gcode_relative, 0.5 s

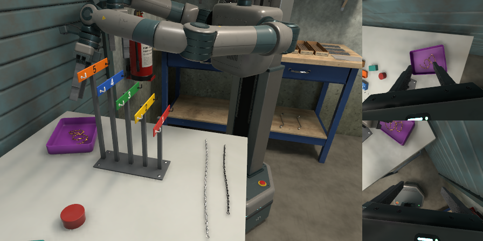R 586 -169 1034, 0 0 -100, 0 -100 0, 128. L 822 17 954, 39 13 -91, -42 -85 -31, 70. Camera 1007 860 1303, -52 -71 -48, -82 58 3

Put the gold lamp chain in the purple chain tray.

T2 G91 G1 X-1.7 Y-0.4 Z18.8 A-0.1 B-0.2 C-0.3 S70.5
